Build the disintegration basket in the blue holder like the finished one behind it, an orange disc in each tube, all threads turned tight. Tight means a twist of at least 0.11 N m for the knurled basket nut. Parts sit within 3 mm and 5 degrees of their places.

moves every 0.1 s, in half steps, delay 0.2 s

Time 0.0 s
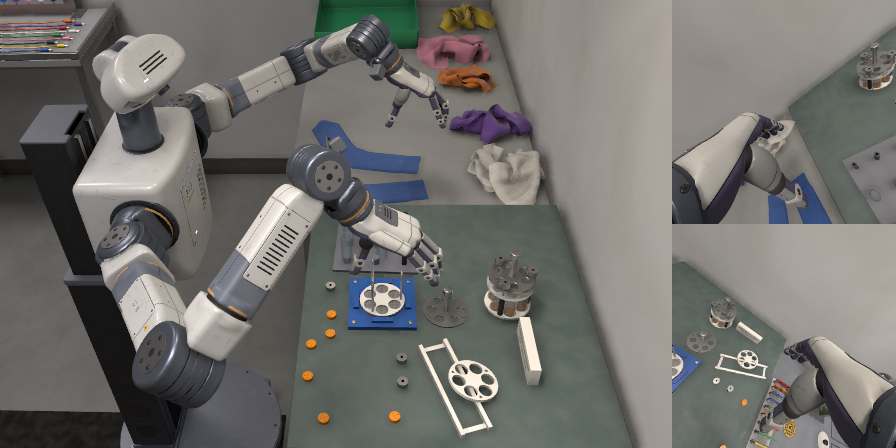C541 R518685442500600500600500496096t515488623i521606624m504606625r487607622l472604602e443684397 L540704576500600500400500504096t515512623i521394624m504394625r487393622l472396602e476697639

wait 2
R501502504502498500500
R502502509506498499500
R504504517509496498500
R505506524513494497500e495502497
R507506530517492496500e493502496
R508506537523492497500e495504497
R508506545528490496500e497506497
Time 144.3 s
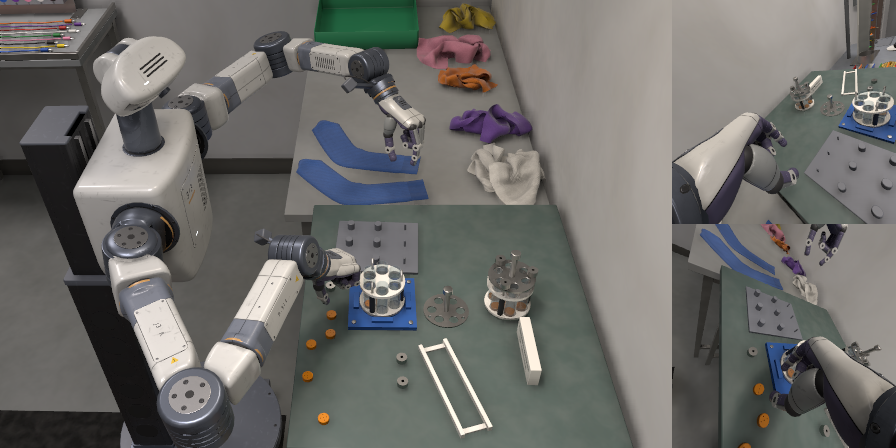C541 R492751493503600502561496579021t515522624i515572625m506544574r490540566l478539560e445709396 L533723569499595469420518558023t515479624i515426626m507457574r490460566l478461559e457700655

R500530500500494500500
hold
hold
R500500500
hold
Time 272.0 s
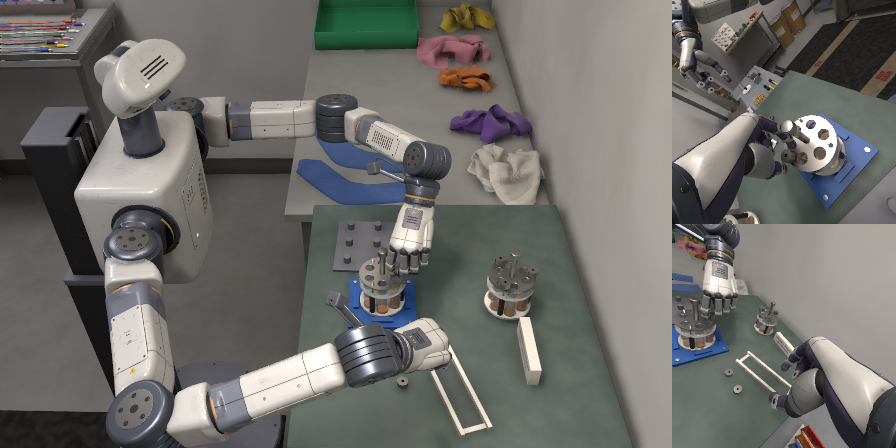C541 R527723429502595531584482551023t515520624i515573625m507544574r490540566l478539559e430707390 L527741499500600500534500594003t500465624i530439626m507456572r490459564l479460557e496707588

Lt509500499i492501499
Lt504493499i498507499
Lt501489498i501511498
Lt499490498i502510498
Lt498491498
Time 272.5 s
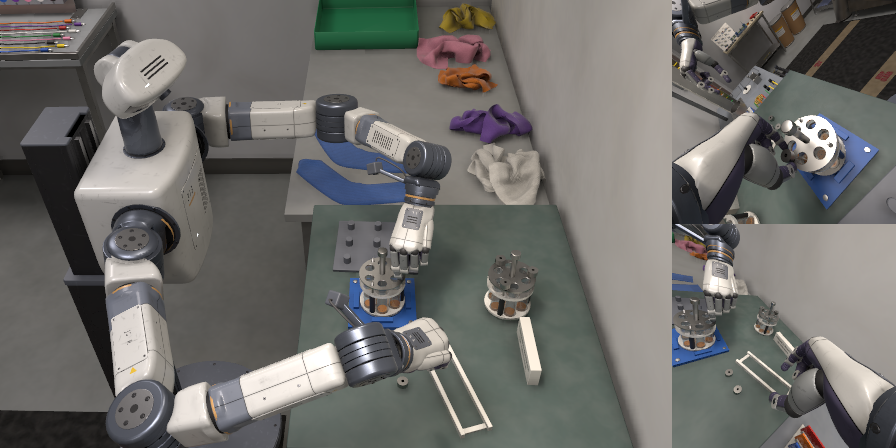C541 R527723429502595531584482551023t515520624i515573625m507544574r490540566l478539559e430707390 L527741499500600500534500594008t516469624i515436625m507456572r490459564l479460557e496707588

Lt497491498i502509498
Lt497491498i503509498
Lt496490498i504510498
Lt495489498i505511498
Lt495488498i504511497
Lt495488498i503511497
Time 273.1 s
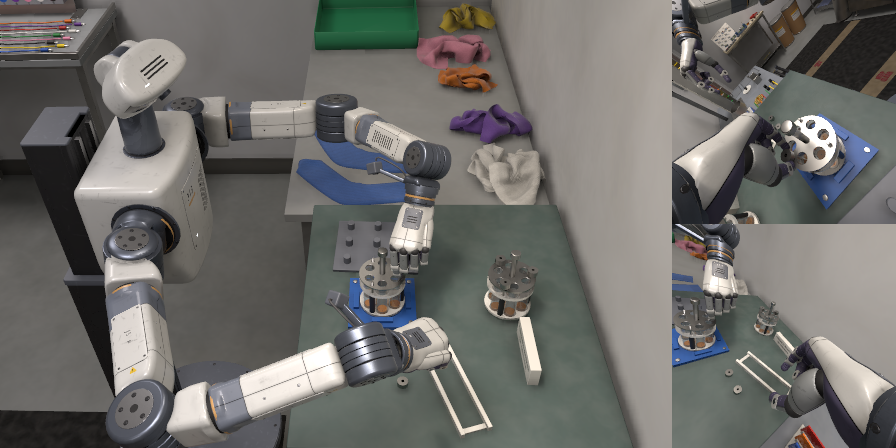C541 R527723429502595531584482551023t515520624i515573625m507544574r490540566l478539559e430707390 L527741499500600500534500594006t513467624i518437626m507456572r490459564l479460557e496707588

Lt496488498
Lt494498500i504499501
Lt493502500i505495502
Lt492503499i506494501
Lt497504499i502495500
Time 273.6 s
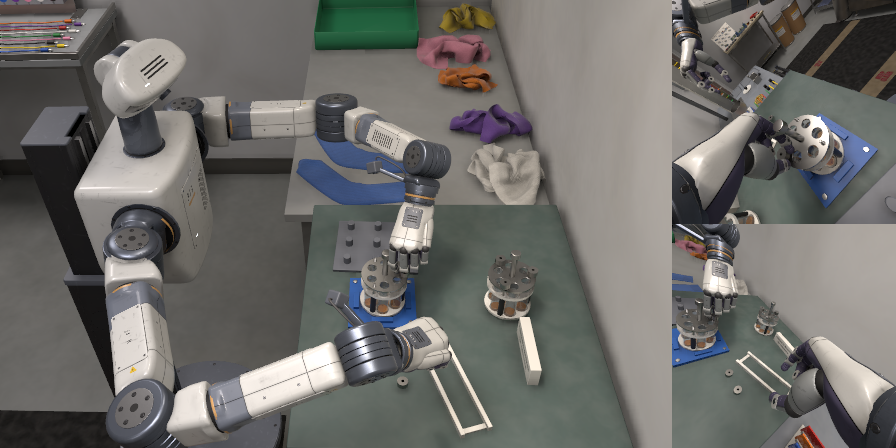C541 R527723429502595531584482551023t515520624i515573625m507544574r490540566l478539559e430707390 L527741500500600500534500594000t506462625i525445624m507456572r490459564l479460557e496707588

Lt504506500i496493500
Lt512508500i489492500
Lt515506500i486494500
Lt511502500i490499500
Lt506496499i496505499
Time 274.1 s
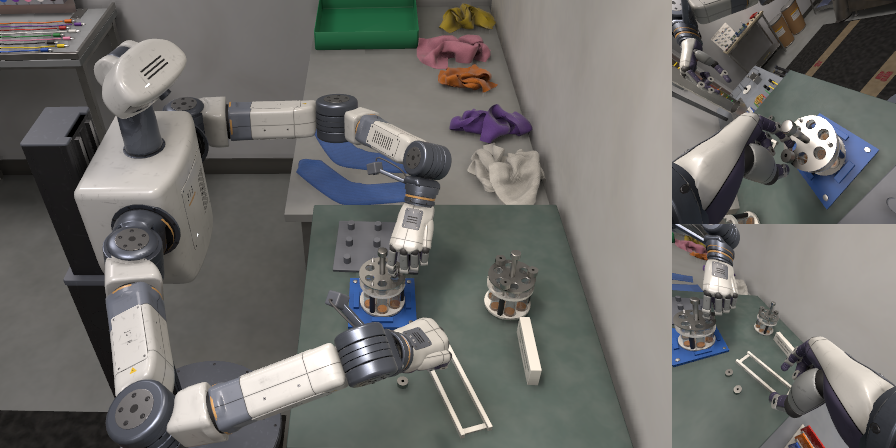C541 R527723429502595531584482551023t515520624i515573625m507544574r490540566l478539559e430707390 L527741499500600500534500594009t505469624i524434626m507456572r490459564l479460557e496707588

Lt502491499i500510499
Lt501489498i502511498
Lt498491498i501509498
Li502509498
Lt497491498i503509498
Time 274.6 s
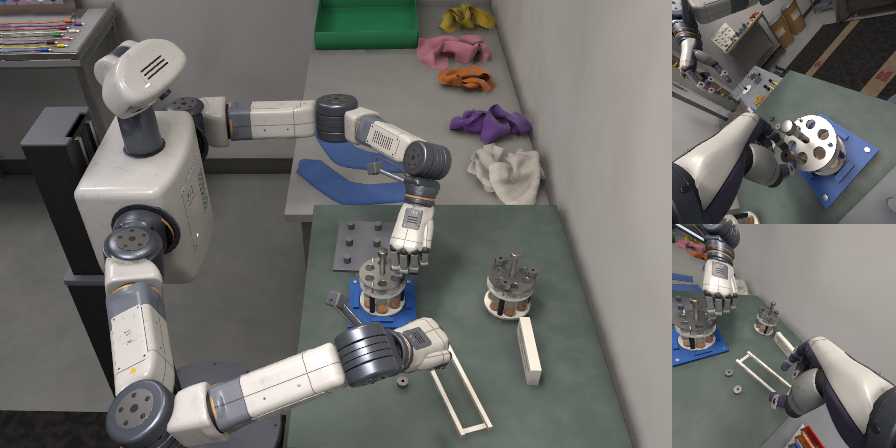C541 R527723429502595531584482551023t515520624i515573625m507544574r490540566l478539559e430707390 L527741499500600500534500594007t516468624i515437625m507456572r490459564l479460557e496707588

Lt496490498i504510498
Lt495489498i505510497
Lt494488498i504511497
Lt495488498i503511497
Lt496488498i502511498
Li501509498
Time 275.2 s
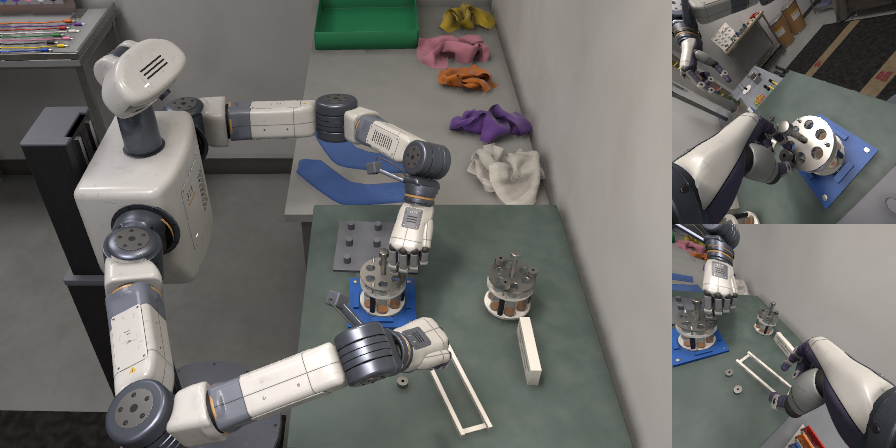C541 R527723429502595531584482551023t515520624i515573625m507544574r490540566l478539559e430707390 L527741499500600500534500594004t511466625i522439625m507456572r490459564l479460557e496707588

Lt494501500i505496501
Lt491503499i506493501
Lt492503499i505493501
Lt500506499i499493500
Lt509508500i492492500
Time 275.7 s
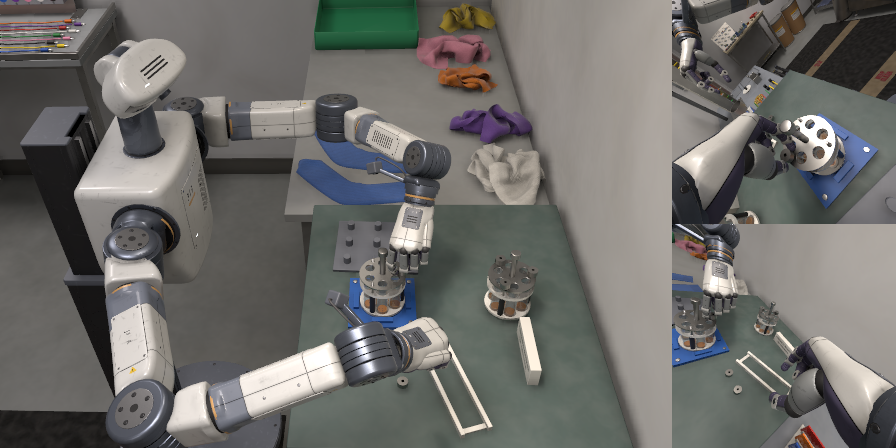C541 R527723429502595531584482551023t515520624i515573625m507544574r490540566l478539559e430707390 L527741499500600500534500594001t500464624i530440625m507456572r490459564l479460557e496707588

Lt514507500i486493500
Lt513504500i488497500
Lt508498500i494502500
Lt504493499i499508499
Lt501489498i501511498
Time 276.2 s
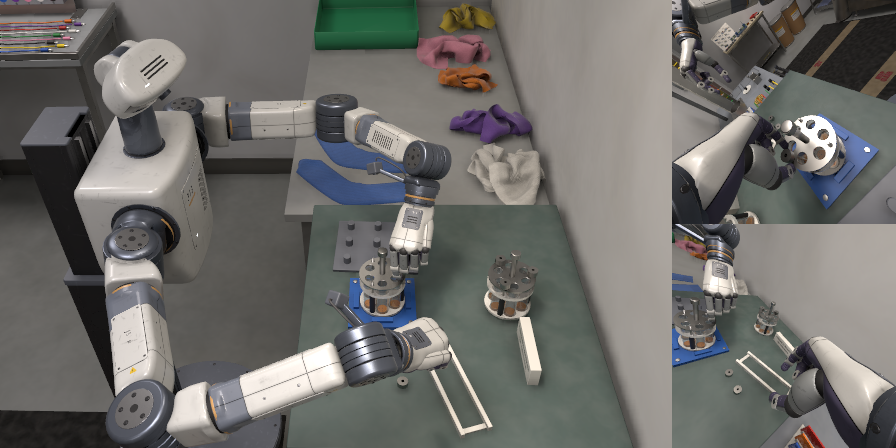C541 R527723429502595531584482551023t515520624i515573625m507544574r490540566l478539559e430707390 L527741499500600500534500594013t514472624i516432625m507456572r490459564l479460557e496707588

Lt498490498i501510498
hold
Lt497491498i502509498
Lt496491498i504509498
Lt495490498i505510498
Lt495489498i505511498
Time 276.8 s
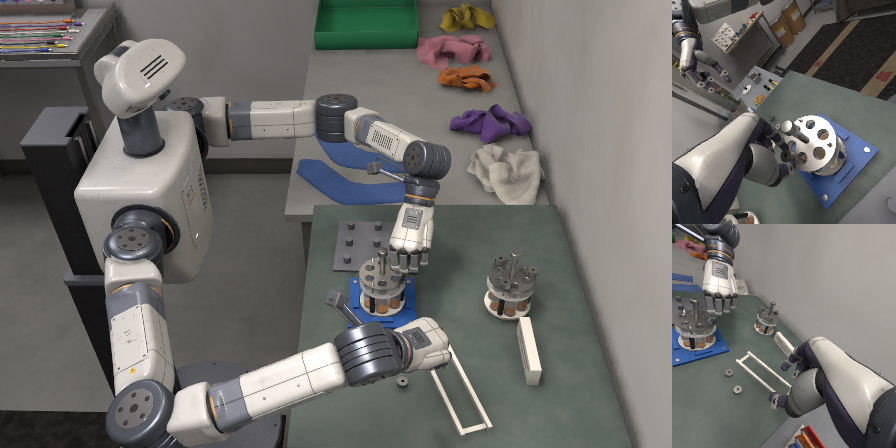C541 R527723429502595531584482551023t515520624i515573625m507544574r490540566l478539559e430707390 L527741499500600500534500594007t515468624i516437625m507456572r490459564l479460557e496707588

Lt495489498i504511497
Lt496488498i503511497
Lt496488498
Lt494500500i504497501
Lt492502500i505494502
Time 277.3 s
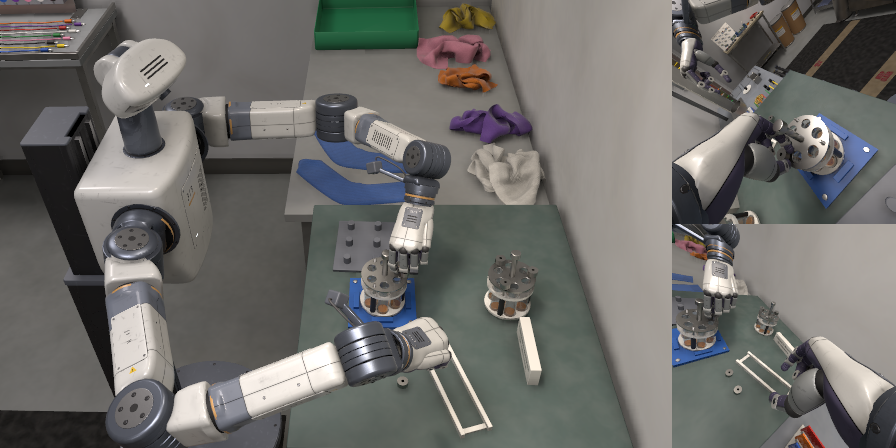C541 R527723429502595531584482551023t515520624i515573625m507544574r490540566l478539559e430707390 L527741500500600500534500594000t508462625i524446624m507456572r490459564l479460557e496707588

Lt492503499i506493501
L500502498t498504499i501494500
Lt506507500i495493500
Lt513508500i488493500
Lt514506500i486495500
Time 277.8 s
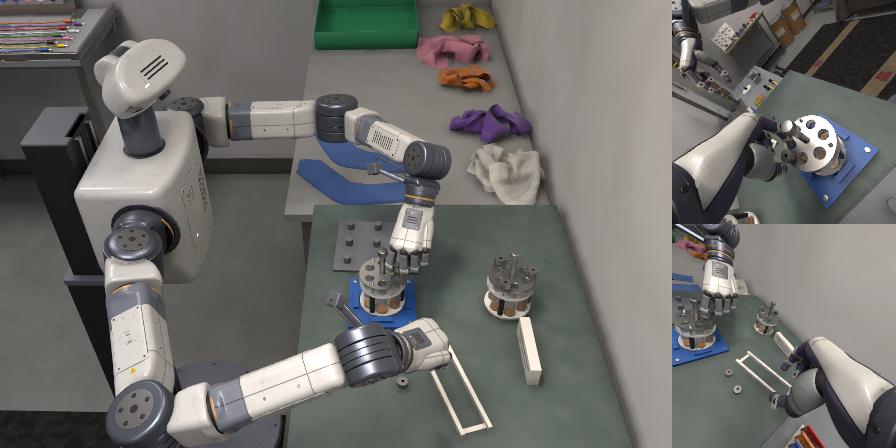C541 R527723429502595531584482551023t515520624i515573625m507544574r490540566l478539559e430707390 L527741499500600500534500594004t501465624i529438625m507456572r490459564l479460557e496707588

Lt510501500i491500500
Lt505495499i497506499
Lt502490499i501510499
Lt500489498i501511498
Lt498491498
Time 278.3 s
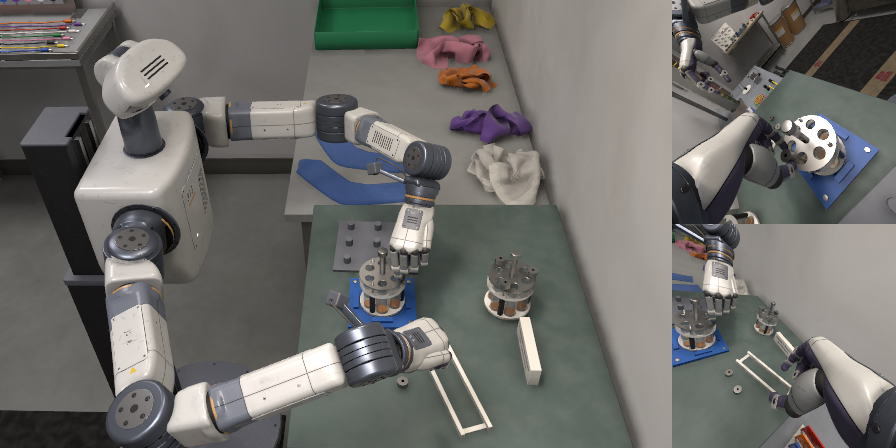C541 R527723429502595531584482551023t515520624i515573625m507544574r490540566l478539559e430707390 L527741499500600500534500594008t516469624i515436625m507456572r490459564l479460557e496707588

Lt497491498i502509498
Lt496491498i503509498
Lt495490498i504509498
Lt495489497i505510497
Lt494488497i505511497
Lt496489498i504511497
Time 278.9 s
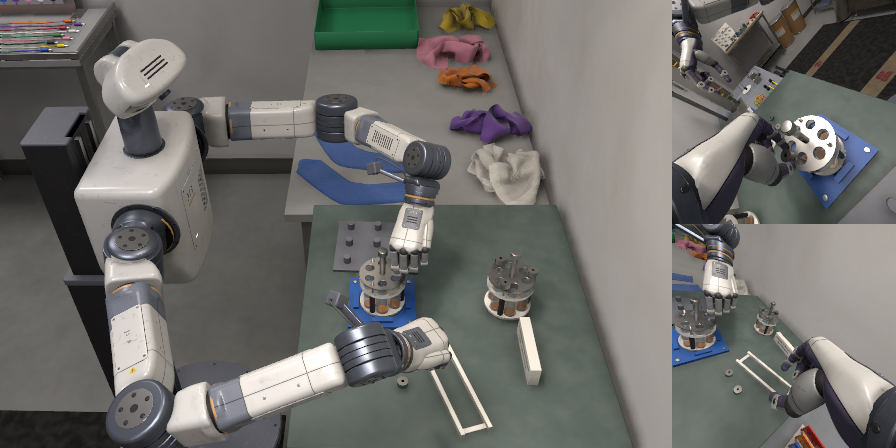C541 R527723429502595531584482551023t515520624i515573625m507544574r490540566l478539559e430707390 L527741499500600500534500594006t513467625i518437626m507456572r490459564l479460557e496707588

Lt496488499i502511498
Lt498491499
Lt493501500i505495502
Lt491503499i507492501
Lt493504499i505492501
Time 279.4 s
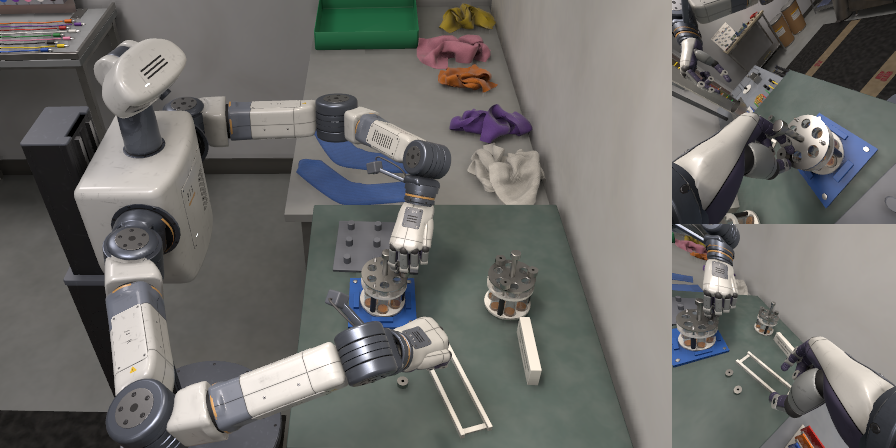C541 R527723429502595531584482551023t515520624i515573625m507544574r490540566l478539559e430707390 L527741500500600500534500594000t508462625i524447624m507456572r490459564l479460557e496707588

Lt501506499i497493500
Lt510508500i490492500
Lt514507500i486494500
Lt512503500i489498500
Lt507497499i495503499
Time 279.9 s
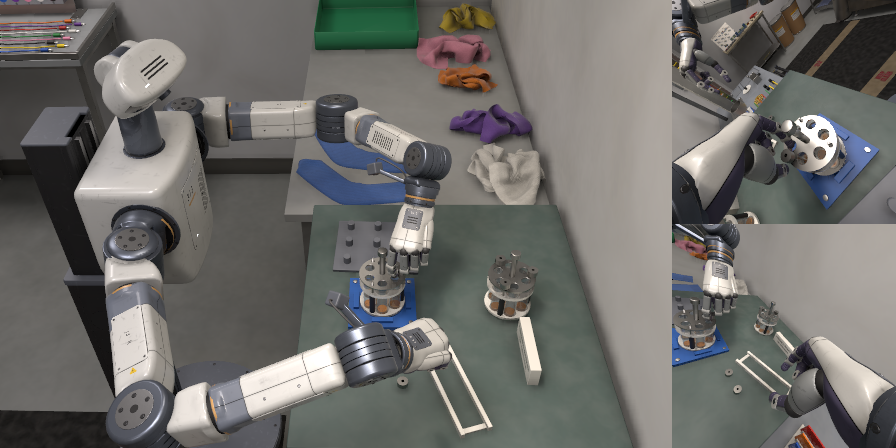C541 R527723429502595531584482551023t515520624i515573625m507544574r490540566l478539559e430707390 L527741499500600500534500594008t504468624i525435625m507456572r490459564l479460557e496707588

Lt503491499i500509499
Lt501489498i501511498
Lt498491498i501509498
Li501509498
hold
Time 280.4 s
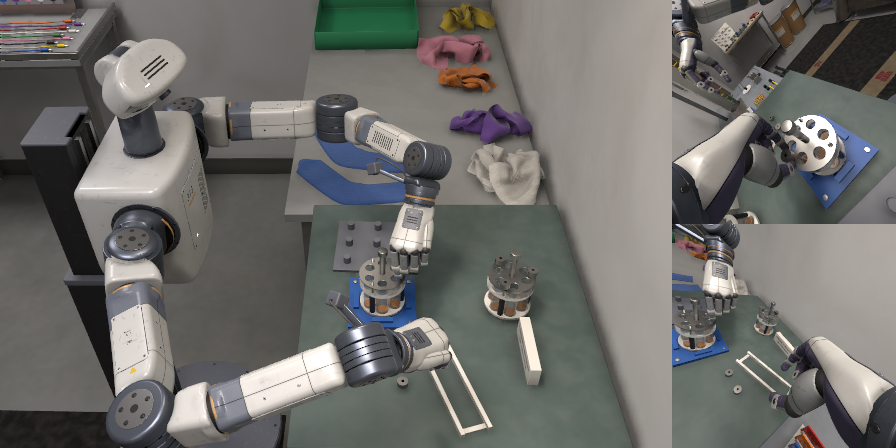C541 R527723429502595531584482551023t515520624i515573625m507544574r490540566l478539559e430707390 L527741499500600500534500594007t515468624i515437625m507456572r490459564l479460557e496707588

Lt498492498i502509498
hold
Lt498491498i503509498
Lt497491498
hold
Li502509497
Lt497500500i501500500
Lt497504500i502496500
Lt497505500i501495500
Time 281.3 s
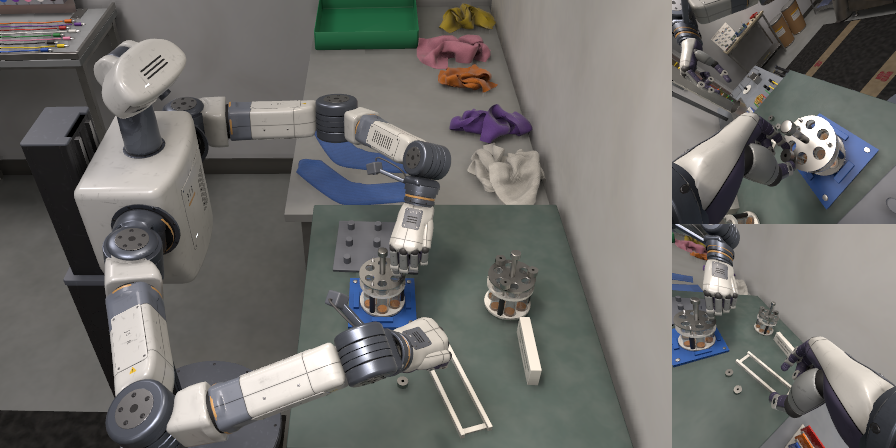C541 R527723429502595531584482551023t515520624i515573625m507544574r490540566l478539559e430707390 L527741499500600500534500594006t514467624i518437626m507456572r490459564l479460557e496707588

Lt499503500i499496500
Lt503502500i497498500
L498498500t504501500i495499500
Lt505501500
Lt503497499i498503499
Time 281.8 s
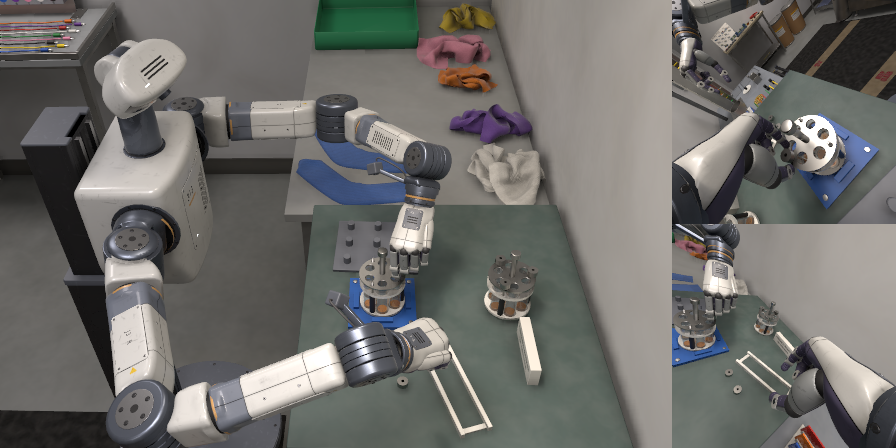C541 R527723429502595531584482551023t515520624i515573625m507544574r490540566l478539559e430707390 L527741499500600500534500594014t513472625i518432626m507456572r490459564l479460557e496707588

Lt501493499i500508499
Lt500489498i501512498
Lt498490498i501511498
hold
Li501508498
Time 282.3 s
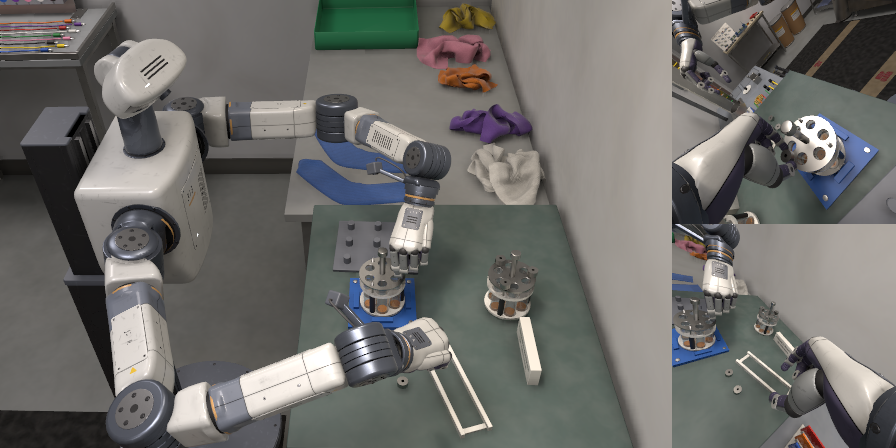C541 R527723429502595531584482551023t515520624i515573625m507544574r490540566l478539559e430707390 L527741499500600500534500594007t516468624i515437625m507456572r490459564l479460557e496707588

hold
Li502508498
Lt498491498
hold
Li502509498
hold
Lt498500500i501500500
Lt498503500i501497500
Lt498505500i501495500
Li500496499
Lt500502500i498498500
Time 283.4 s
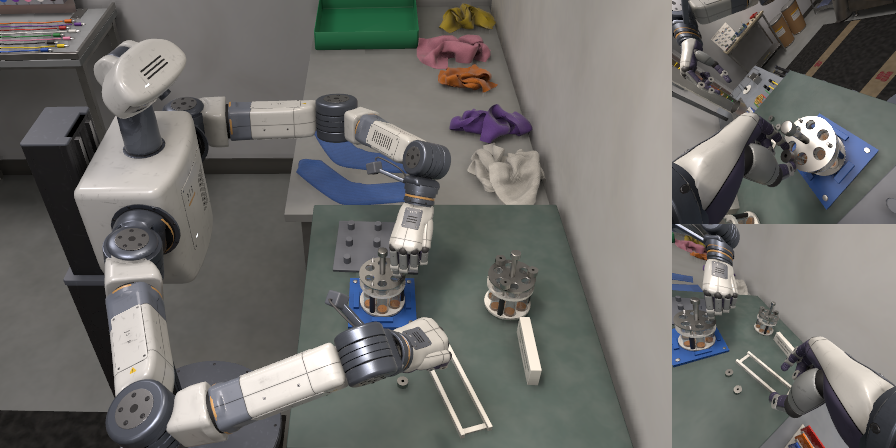C541 R527723429502595531584482551023t515520624i515573625m507544574r490540566l478539559e430707390 L527741499500600500534500594010t514470625i517435626m507456572r490459564l479460557e496707588

Lt502501500i497499500
Lt503500499
Lt503498499i499502499
Lt501494499i500506499
Lt500490499i501510499
Lt500489499i501511499
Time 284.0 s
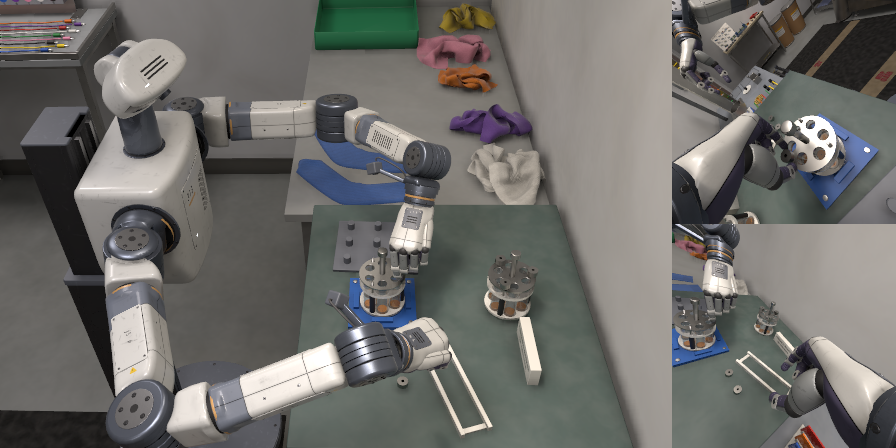C541 R527723429502595531584482551023t515520624i515573625m507544574r490540566l478539559e430707390 L527741499500600500534500594013t516472624i515433625m507456572r490459564l479460557e496707588

Lt498491498
hold
hold
hold
Lt498492498i502509497
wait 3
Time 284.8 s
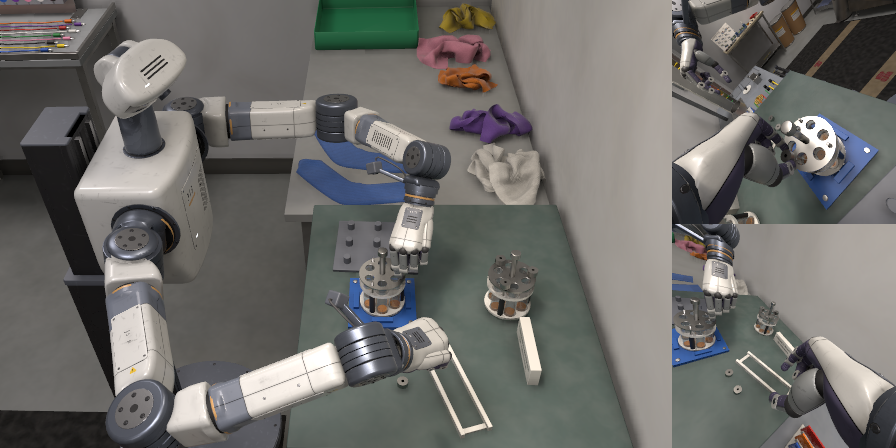C541 R527723429502595531584482551023t515520624i515573625m507544574r490540566l478539559e430707390 L527741499500600500534500594006t515468624i515437626m507456572r490459564l479460557e496707588

hold
Lt500494498i501506498
Lt499500499i501500499
Lt499505500i501495500
Li500495500
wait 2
Li499500500
Li500501500
